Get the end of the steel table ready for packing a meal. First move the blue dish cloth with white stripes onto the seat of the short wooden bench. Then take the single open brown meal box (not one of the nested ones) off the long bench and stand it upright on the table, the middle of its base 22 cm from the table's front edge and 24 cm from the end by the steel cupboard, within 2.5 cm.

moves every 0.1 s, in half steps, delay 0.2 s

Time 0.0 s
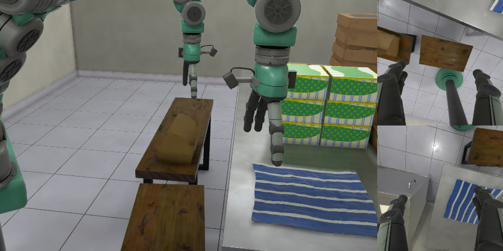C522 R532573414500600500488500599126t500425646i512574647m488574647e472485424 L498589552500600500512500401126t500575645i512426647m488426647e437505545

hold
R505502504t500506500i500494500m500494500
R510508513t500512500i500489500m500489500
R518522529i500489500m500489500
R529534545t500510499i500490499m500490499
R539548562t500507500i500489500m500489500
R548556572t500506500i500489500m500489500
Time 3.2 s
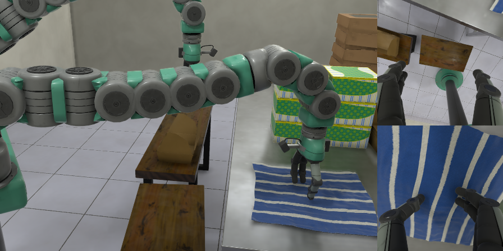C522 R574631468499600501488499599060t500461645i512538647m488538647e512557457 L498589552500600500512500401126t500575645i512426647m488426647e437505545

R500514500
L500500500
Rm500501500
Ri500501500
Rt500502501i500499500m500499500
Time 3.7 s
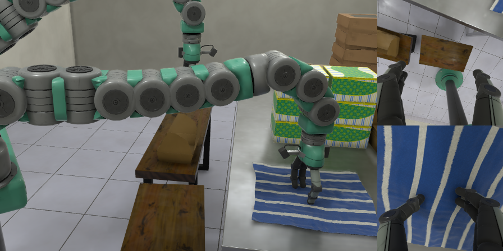C522 R574635468500600501488499599060t500461645i512537647m488537647e512559458 L498589552500600500512500401126t500575645i512426647m488426647e437505545

R497506501t500505500i500495500m500495500
R497504501
Rt500505500i500495500m500495500
Rt500505500i500495500m500495500
Rt500505500i500495500m500495500
Ri500495500m500495500
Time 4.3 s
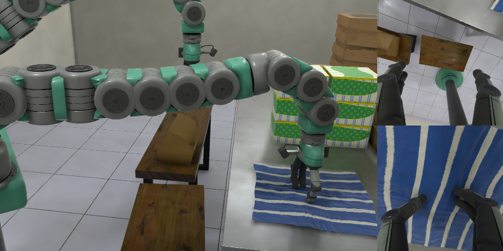C522 R574635468500600501488499599051t500465645i512534646m488533646e512558459 L498589552500600500512500401126t500575645i512426647m488426647e437505544

Rt500505500i500495500m500495500
Ri500495500m500495500
Rt500504500i500495500m500495500
Rt500504500i500495500m500495500
Rt500504500i500496500m500496500
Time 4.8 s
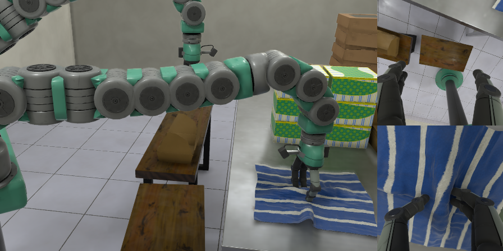C522 R574635468500600501488499599039t500471645i512527646m488527646e512558459 L498589552500600500512500401126t500575645i512426647m488426647e437505544

Rt500504500i500496500m500496500
Rt500504500i500496500m500496500
R500504500t500504500i500496500m500496500
Rt500504500i500496500m500496500
Rt500504500i500496500m500496500
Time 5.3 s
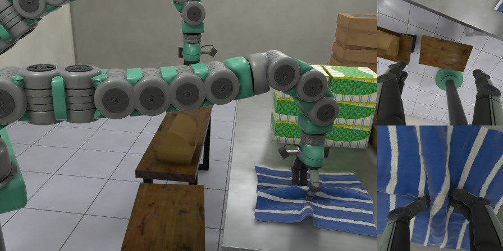C522 R574635468500600501488499599028t500476645i512521646m488521646e512558459 L498589552500600500512500401126t500575645i512426647m488426647e437505544

Rt500504501i500496501m500496501
Ri500496501m500496501
Rt500504500i500496500m500496500
Rt500505500i500495500m500495500
Rt500505500i500495500m500495500
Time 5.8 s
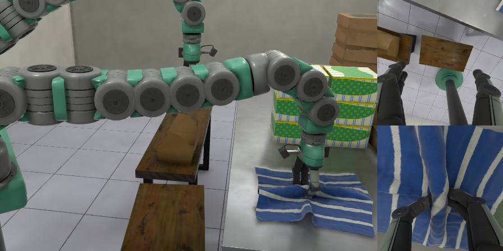C522 R574634468500600501488499599017t500482645i512515647m488516647e512559459 L498589552500600500512500401126t500575645i512426647m488426647e437505545

Rt500504500i500495500m500495500
Rt500504500i500495500m500495500
Rt500504500i500495500m500495500
Rt500504500i500496500m500495500
Rt500504500i500496500m500495500
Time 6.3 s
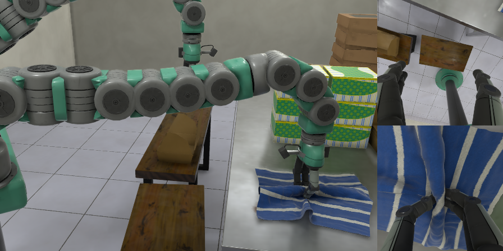C522 R574634468500600501488499599003t500488645i512508646m488509646e512559459 L498589552500600500512500401126t500575645i512426647m488426647e437505545

Rt500504500i500496500m500495500
Ri500496500m500495500
Rt500501500i500497500m500497500
Rt500511495i500492496m500491496
R496498500t500522488i500484491m500483491
R496484500t500530481i500477486m500476486
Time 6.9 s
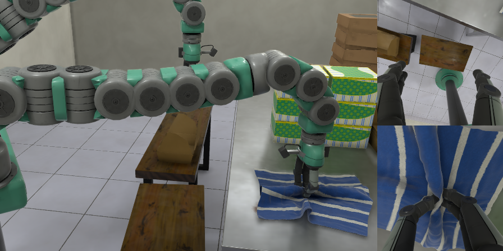C522 R574634468500600501488499599000t500491646i512504647m488504647e512558459 L498589552500600500512500401126t500575645i512426647m488426647e437505545

R494458504t500529482i500478487
R491432507
R484410513m500477487
R479394515
R473392519
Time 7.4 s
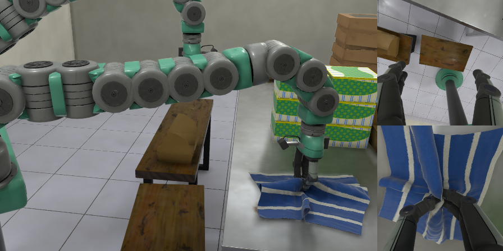C522 R573627469500600501488499599000t500493645i512503646m488504647e511551459 L498589552500600500512500401126t500575645i512426647m488426647e437505544

R467394523
R464392528
R459396531
R454400533
R450406536
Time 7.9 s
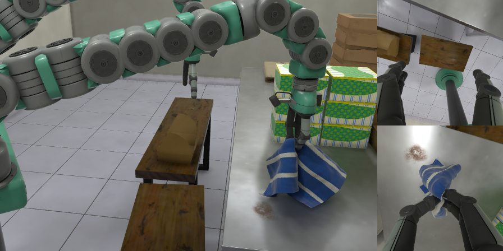C522 R567602473500600501488499599000t500493645i512503646m488504647e504527462 L498589552500600500512500401126t500575645i512426647m488426647e437505544

R447406539
R442414541
R444420542
R450434536
R465448527
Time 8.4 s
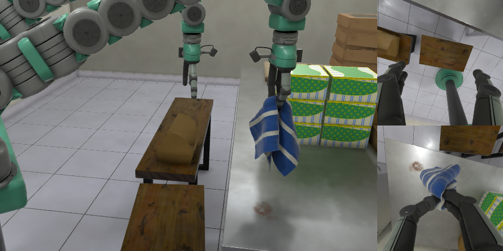C522 R552574484501600501488499599000t500493645i512503646m488504647e491505467 L498589552500600500512500401126t500575645i512426647m488426647e437505544

R478468517
R490486509
hold
hold
hold
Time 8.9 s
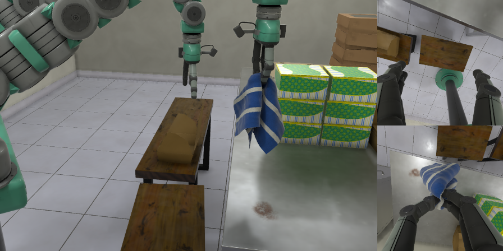C522 R544563490500600501488499599000t500493645i512503646m488504647e484496471 L498589552500600500512500401126t500575645i512426647m488426647e437505544

hold
hold
hold
hold
hold
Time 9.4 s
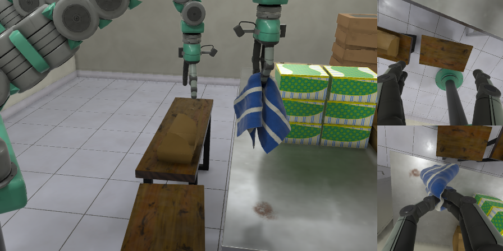C522 R544563490500600501488499599000t500493645i512503646m488504647e484496471 L498589552500600500512500401126t500575645i512426647m488426647e437505545

R490502504 L496504509501504498500t500499500i500501500m500501500
R476504510 L491510522503508497500t500493500i500507500m500507500
R457508521 L482518542507514494500t500488500i500512500m500512500
R436512528 L477526560508522492500t500488500i500512500m500512500
R416518535 L467534575508528490500t500490500i500511500m500511500
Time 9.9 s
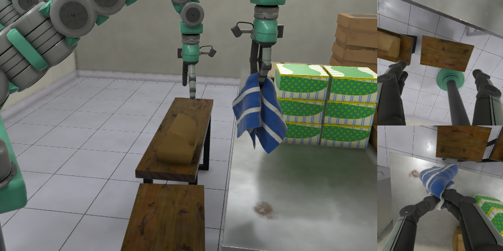C522 R542563491500600501488499599000t500493645i512503646m488504647e482494471 L497590554501600501509501400126t500573646i512428647m488428647e436504545

R407518537 L465538583511532489500t500493500i500511500m500511500
R403522540 L464538587512534488500t500495500i500511500m500511500
R400520543 L462540590512534486500t500495500i500511500m500511500
R398524542 L462542592512534486500t500494500i500511500m500511500
R400528543 L462540592514534486500t500493500i500511500m500511500
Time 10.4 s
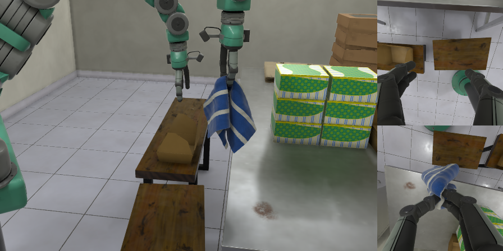C522 R521568500500600501488499599000t500493645i512503646m488504647e464483477 L490598573510599508485509402094t500558646i512446647m488446647e427501556

R405534541 L462540590514534488500t500492500i500512500m500512500
R408544540 L462542590512534488500t500491500i500512500m500512500
R413556537 L463542593512534488500t500491500i500512500m500512500
R418566535 L460544592512534488500t500491500i500505500m500505500
R429580531 L462542592514534486500t500491500i500505500m500505500
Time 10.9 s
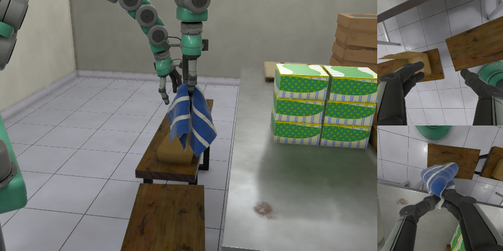C522 R495577511500600501488499599000t500493645i512503646m488504647e444478485 L481609597525596513457523412068t500548646i512463647m488463647e416503573

R438590524 L462540592514534486500t500489500
R452596521 L460542592512534488500t500498499i500503499m500503499
R463602515 L462542592512534488500t500489498i500510498m500510498
R476606512 L463542595512534488500t500496500i500501500m500501500
R482608506 L463542593514534488500t500492499i500505499m500505499e422572583
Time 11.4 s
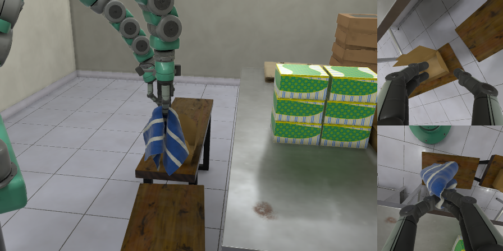C522 R478598518500600501488499599000t500493645i512503646m488504647e436486495 L471620621539591513436537432047t500535646i512470647m488470647e401512597

R491602505 L464542587514532488500t500499501i500496501m500496501e432572565
R498596504 L469540580512530488500e448570546
R498592504 L473542575511528489500e465572531
R500588511 L477550571513528490500e487572521
R498588516498500499500 L478556562512528492500e506568518
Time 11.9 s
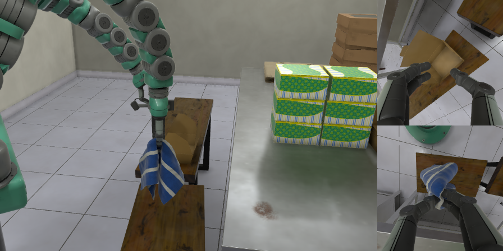C522 R474625520499600501488499599000t500493645i512503646m488504647e444502503 L462631644552585508425550457039t500529646i512473646m488473646e383530616

R501582524 L483558556510528491500e518566520
R502576527 L489556552510526491500e524564525
R502572531 L494560545510524491500e524566530
R503570540 L499566539510524491500e525570534
R501570544 L500572537511526489500e521576539
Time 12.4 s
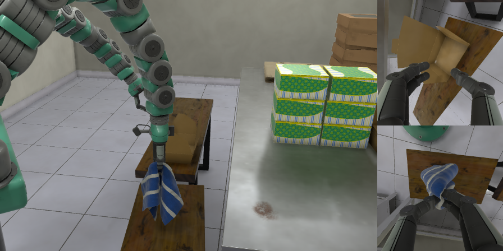C522 R474648525499600499488501599000t500493645i512503646m488504647e451520512 L457645661560580501422559481041t500530646i512472647m488472647e384548622

R503572551 L504580532511526489500e521584543
R502582557 L509594525510524491500e522594546
R502586564 L515598515508520492500e520594541
R503590566 L517592507505514493500e518590525
R504588564 L514570504
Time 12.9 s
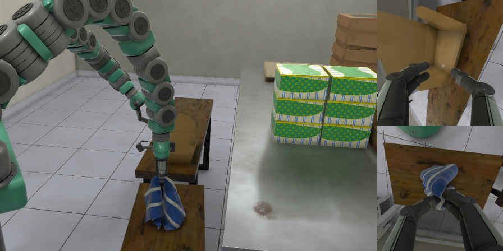C522 R474665535499600499488501599000t500493645i512503646m488504647e454539524 L458662669566575494425566502041t500530646i512471647m488471647e391569633

R504586562 L511544500501502498500
R503572555 L505524498
R501558544 L503508499
R501542533
R500530520 L500500500
